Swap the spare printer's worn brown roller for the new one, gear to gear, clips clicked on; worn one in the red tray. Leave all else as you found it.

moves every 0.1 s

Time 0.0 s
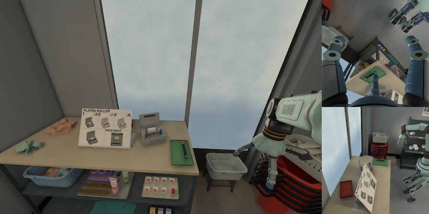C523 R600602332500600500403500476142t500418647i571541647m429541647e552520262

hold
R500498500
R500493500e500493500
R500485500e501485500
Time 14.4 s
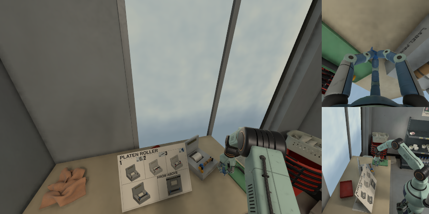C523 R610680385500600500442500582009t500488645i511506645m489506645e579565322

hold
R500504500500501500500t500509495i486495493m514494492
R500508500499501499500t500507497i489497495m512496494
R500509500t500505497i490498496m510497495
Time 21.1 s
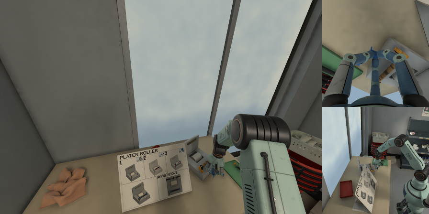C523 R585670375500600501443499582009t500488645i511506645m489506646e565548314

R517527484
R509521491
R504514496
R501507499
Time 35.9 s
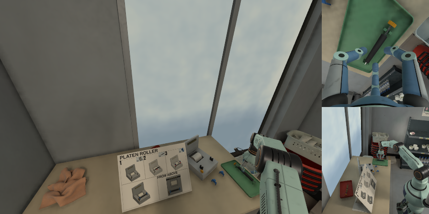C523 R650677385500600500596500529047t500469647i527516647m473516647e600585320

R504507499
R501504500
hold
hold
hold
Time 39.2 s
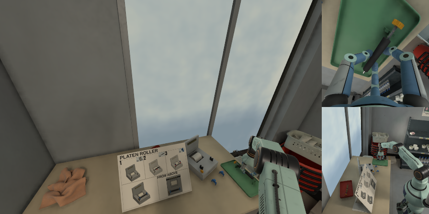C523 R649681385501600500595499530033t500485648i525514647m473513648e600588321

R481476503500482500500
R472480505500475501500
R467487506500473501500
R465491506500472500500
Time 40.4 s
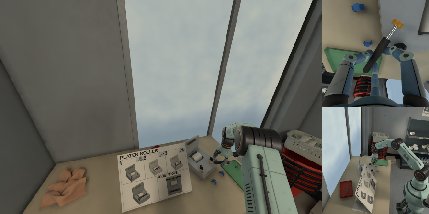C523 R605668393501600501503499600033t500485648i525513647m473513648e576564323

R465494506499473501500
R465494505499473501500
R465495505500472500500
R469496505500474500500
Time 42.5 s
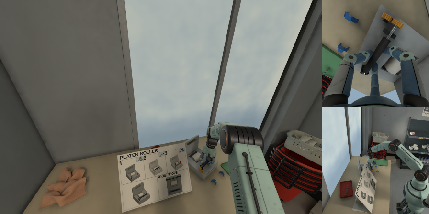C523 R584673397498600499443500582033t500485648i525513647m473513648e566564326

hold
R500501500
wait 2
Rt500503499i499500500m502500500
R500499500t500499500i499500500m500500501
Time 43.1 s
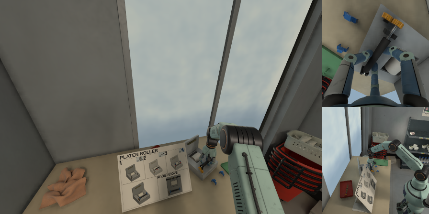C523 R584674397498600499443500582033t500485648i525513647m473513648e566565327

R500497500t500498500i502501500m498501500
R500494500t500495500i504501500m496501500
R500488499t500486499i508504500m492504499
R501484496t500485498i506504499m495504498
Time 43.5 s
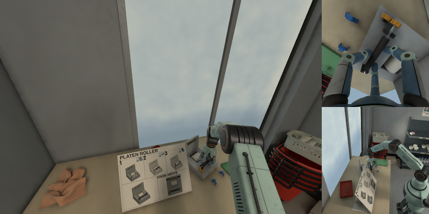C523 R584671396498600499443500582042t500479648i528515647m470515648e565563326

R505486481t500491499i502502500
R508492465500500499500t500498499i497499499m503500499
R510501456501500499500i494497500m507497500
R510511455501499499500
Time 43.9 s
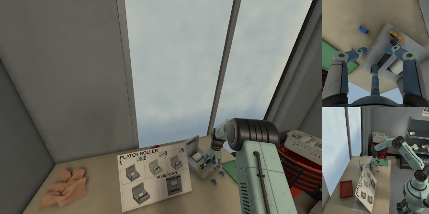C523 R586667386499600500443500582051t500470646i530517647m468518646e566552318

R508517464t500501500
R506518475500500499500m503499500
R503516485
R501512493
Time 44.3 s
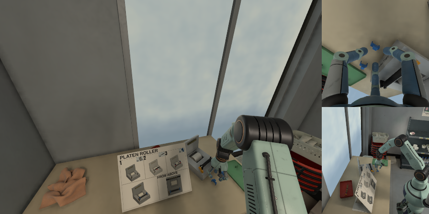C523 R589675371500600501443499582043t500471646i526515647m475515647e568549315

R501507498
R501503500
R500501500
hold
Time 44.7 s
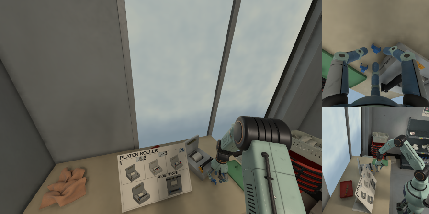C523 R589677371500600501443500582043t500471646i526515647m475515647e568550316

hold
hold
R499502501500502500500
R499504501500504500500
R499505501500504500500
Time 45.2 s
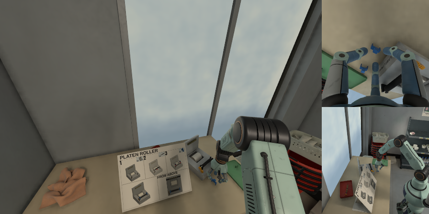C523 R589677371500600500444500583043t500471646i526515647m475515647e568551316

R499506501500504500500
R499509500500504500500
R499511500
R500511500500501500500
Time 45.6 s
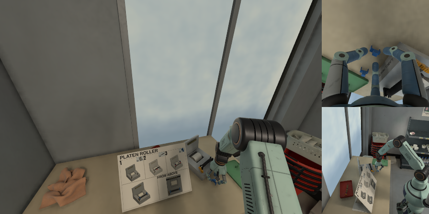C523 R588681371500600500449500586042t500471646i526515647m475515647e568553318

R500509500
R500505500
hold
hold
Rt500505500i494497500m505497500
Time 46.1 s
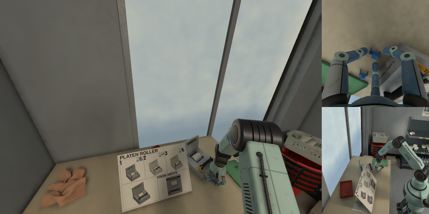C523 R589684371500600500450500586042t500471646i526515647m475515647e569555319

Rt500511500i489494500m510494500
Rt500511500i489494500m510494500
Rt500512500i489493499m511494500
Rt500502499i496497498m504498498
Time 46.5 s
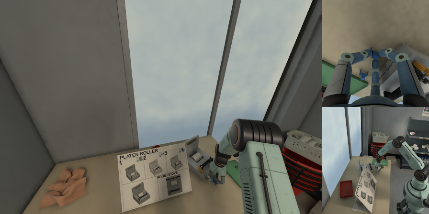C523 R589684371500600500450500586019t500483646i515509647m485509647e569555319

Rt500507497i490494495m510494495
Rt500501500i498499499m502498499
Rt500507498i491496496m509495496
Rt500512495i485492492m515492492
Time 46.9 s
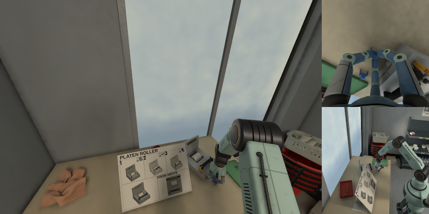C523 R589684371500600500450500586013t500485646i512506646m487507646e569555319

Rt500515493i482490489m519490489
Rt500513493
R500499500
R500496500
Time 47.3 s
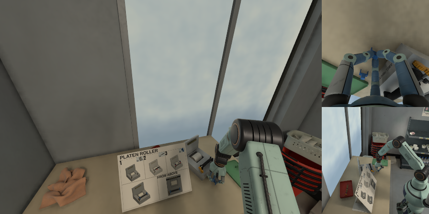C523 R589684371500600500450500586010t500487645i511506645m489506645e569555319

R500488500
R499479501
R495466505500499500500
R490457510500498500500
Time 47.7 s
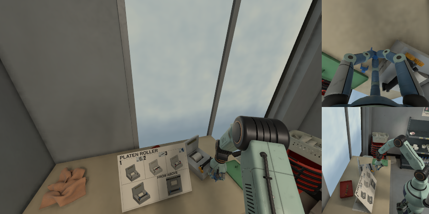C523 R588674372500600501449499586009t500487645i511506645m489506645e567549315

R480460519500497500500
R471469527499496500500
R469482529499496500500
R473493525500496500500
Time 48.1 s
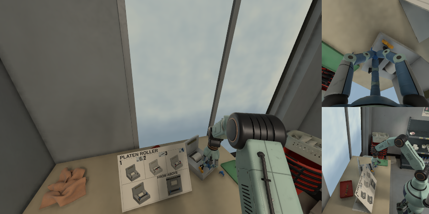C523 R577661382500600500445500583009t500488645i511506645m489506645e560547314

R481500518i482492490m518491489
R489504510500498500500
R496504504
R499503501
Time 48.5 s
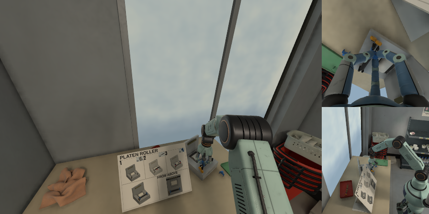C523 R571661388501600500442501582009t500488645i511506645m489506645e558550317

hold
hold
Ri482492489m519492489
hold
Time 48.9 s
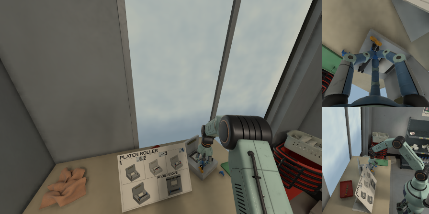C523 R571662388501600500442500582009t500488645i511506646m489507646e558550317

hold
R500501500
R500502500500501500500
R499503500500502500500
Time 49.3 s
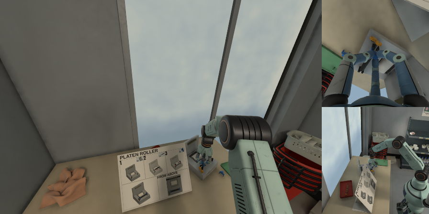C523 R571662388501600500443500582009t500488645i511506646m489507646e558550318

R499503500499502500500
R500504500
R500505500500501500500
R500505500
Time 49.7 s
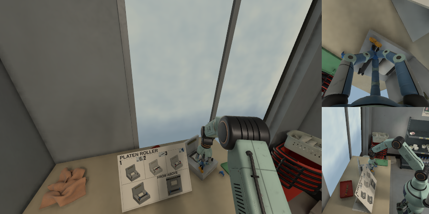C523 R571664388501600499445501583009t500488645i511506646m489507646e558551319

R500505500
R500506500
R500506500
R500505500t500511494i481493489m520492488
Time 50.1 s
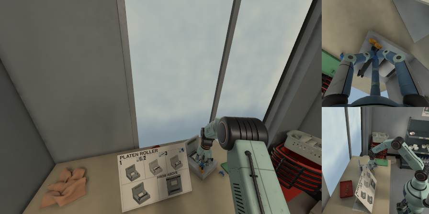C523 R571667388501600499445501583009t500488645i511506646m489507646e558552319

R500505500
R500504500
R500504500
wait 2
R500500501
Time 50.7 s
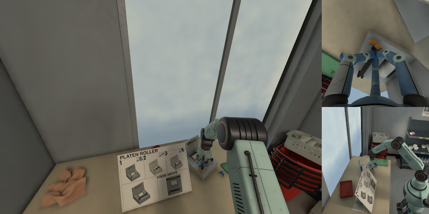C523 R571667388501600500445501583009t500488645i511506645m489507645e558553320

R500497501
hold
hold
R500497500
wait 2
Rt500508496i485495492m516494491
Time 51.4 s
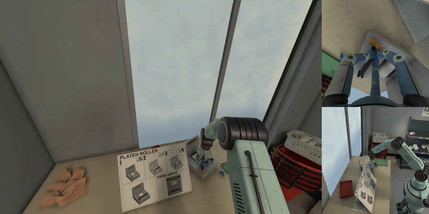C523 R571667387501600499445501583009t500488645i511506646m489507646e558553319

R500496501t500503499i495498498m506498498
R500494501t500499500i501500500m499501500
R500492500t500497500i502502500m497502500
R502488500t500496499i503503499m496503499
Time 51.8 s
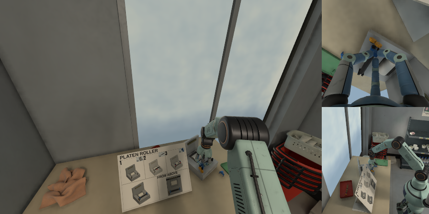C523 R571664388501600500445501583014t500485646i513507646m487508646e558552319

R507488499t500488500i510508500m489506500
R523494498t500489501i510506501
R539503498500499500500
R548510498
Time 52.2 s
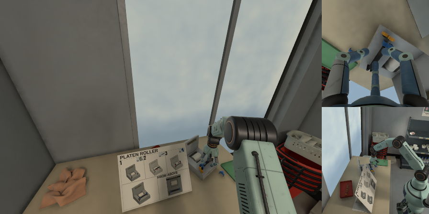C523 R584663387500600500444501583036t500474646i522513647m478513646e562551318

R549513498500499500500
R548516497t500499500m499500501
R545517497501499500500
R537518498
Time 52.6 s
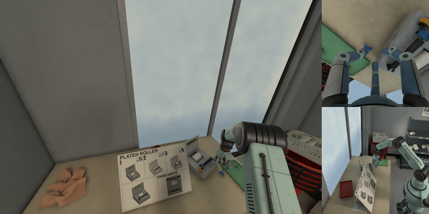C523 R602669386500600500443500582038t500473646i523513647m476513647e574558320

R527519499
R515516499
R506511500
R501506500
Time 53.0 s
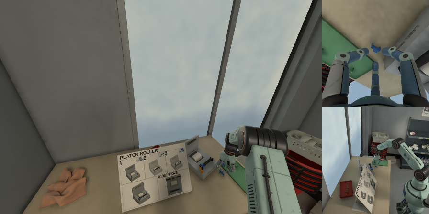C523 R610676385500600500443500582038t500473646i523513647m476513647e579563321

R500504500
hold
hold
hold
R499504500
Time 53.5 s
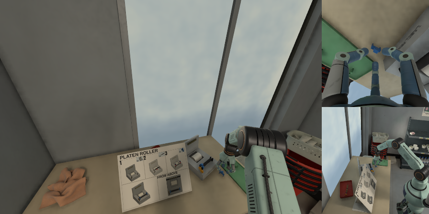C523 R610677386500600500443500582038t500473646i523513647m476513647e579564322

R499509500500499500500
R499512501
R499512501
R499511500
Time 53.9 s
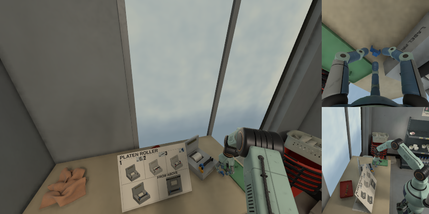C523 R609681386500600500442500582038t500473646i523513647m476513647e579567323

R500509500
hold
hold
hold
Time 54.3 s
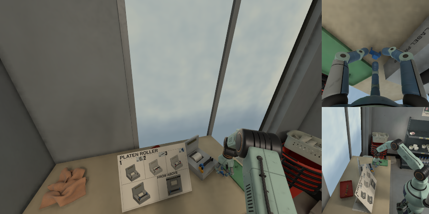C523 R609684386500600500442500582038t500473646i523513647m476513647e579568324

hold
R500500500t500505500i494497500m506497500
Rt500511500i489494500m511494500
Rt500511501i489494500m511494500
Rt500511500i495497499m506497499
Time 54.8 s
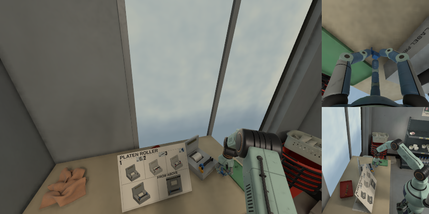C523 R609684386500600500442500582020t500482647i515509647m484509647e579568324

Rt500505500i495497499m505497499
Rt500502498i496498498m504498498
Rt500504497i491495496m509495496
Rt500509495i487492493m513493493
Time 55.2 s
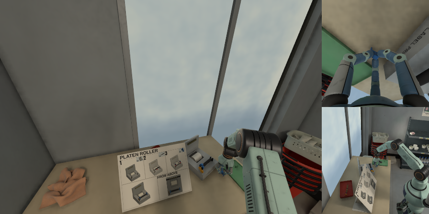C523 R609684386500600500442500582013t500486646i512507647m487507647e579568324

Rt500511495i485492491m516492491
R500499500t500511494i484492490m517491490
R500496500t500510495
R500488500i485492491m516492491
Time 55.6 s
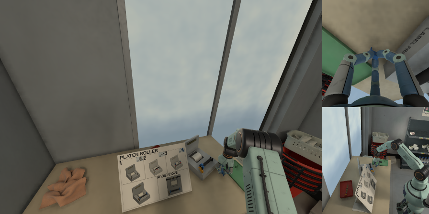C523 R609683386500600500442500582009t500488645i511506646m488506646e579567324

R499479501m515492491
R497467505
R493457512
R485460523
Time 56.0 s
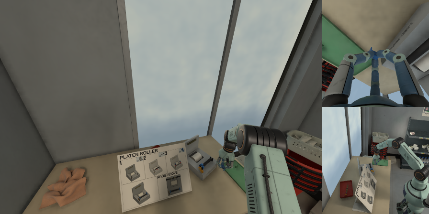C523 R608669388500600501442500582009t500488645i511506646m488506646e577561321

R478469533
R477483535
R480494530
R486500521t500508496i485493492m515493491
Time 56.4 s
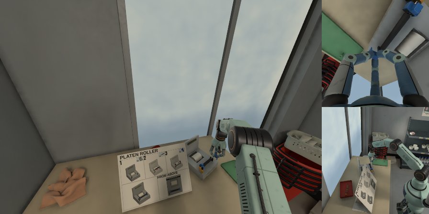C523 R599660402500600500442500582009t500488645i511505646m488506646e572566326

R492503512
R497504505
R499503502
hold
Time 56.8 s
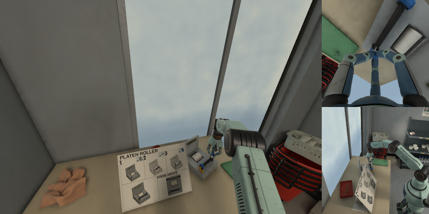C523 R597662406500600500442500582009t500488645i511506646m488506646e571570328

R500501500
hold
hold
R500501500500501500500
R500502500
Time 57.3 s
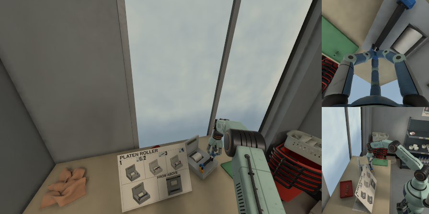C523 R597662406500600500443500582009t500488645i511506646m488506646e571570328

R499504500500501500500
R499506500
R500506500
R500505500
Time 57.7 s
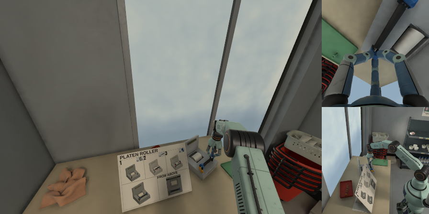C523 R596664406500600500443500582009t500488645i511506646m488506646e571571328

R500505500
R500506500
R500506500
R500506500
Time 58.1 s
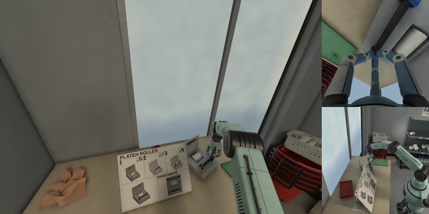C523 R596667406500600500443500582009t500488645i511505646m488506646e571572329

R500505500
hold
hold
R499503500
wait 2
R499500500
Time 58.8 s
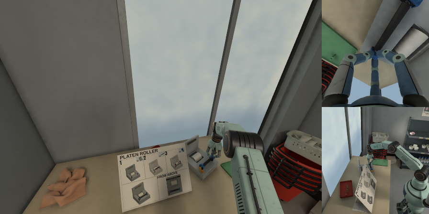C523 R597667406500600501443500582009t500488645i511505646m488505646e571572329

R499499500
R499499500
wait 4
R499498500t500504498i492497496m508497496
R499497500t500501500i499500500m501500500
R500495500t500498500i502501500m498501500
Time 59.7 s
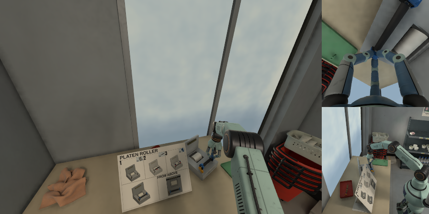C523 R596667405500600500443500582011t500486646i512505646m487506647e571572329

R500493500t500496500i504502500m497502500
R499488499t500489500i510506500m492506500
R497483495t500477500i520513500m480513500
R492477484t500477500i523514500m478514500
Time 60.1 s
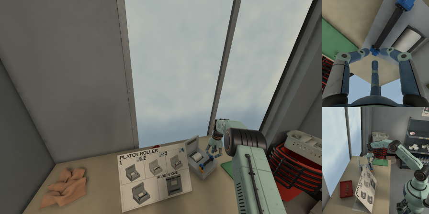C523 R595661404500600501443500582041t500470646i524513646m475513647e570568327

R486474472t500482500i517511500m483511500
R482473464
R480474460
R480475459m499501500
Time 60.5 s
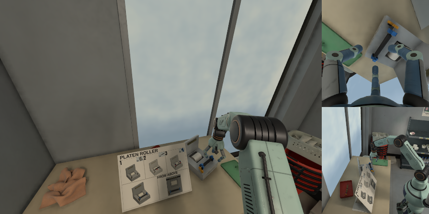C523 R587649388500600501443499582069t500458646i537521646m463521647e565549316

R481476461
R484480467
R487484474
R491490482499500501500
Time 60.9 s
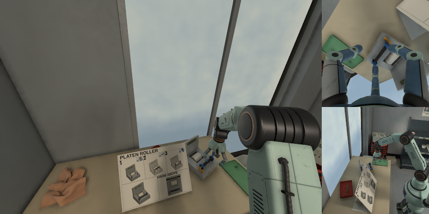C523 R581641375500600501443499582069t500458646i537521646m463521647e560536303

R495494489
R498498495
hold
R500501501
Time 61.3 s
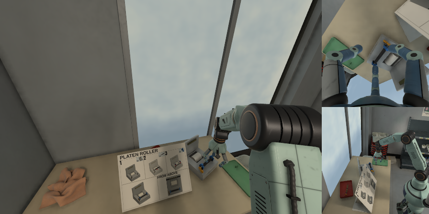C523 R580640373500600501443499582069t500458646i537521646m463521647e559534300

hold
hold
hold
hold
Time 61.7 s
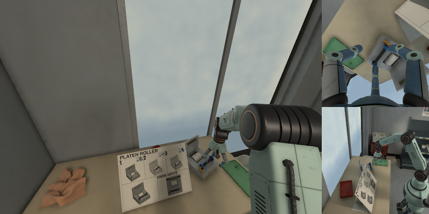C523 R580641373500600501443499582069t500458646i537521646m463521647e559535300

hold
hold
hold
hold
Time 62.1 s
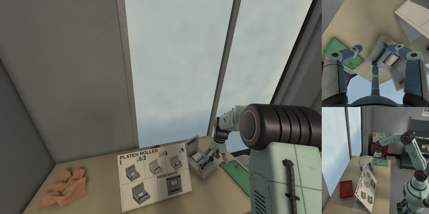C523 R580641373500600501443499582069t500458646i537521646m463521647e559535300

done
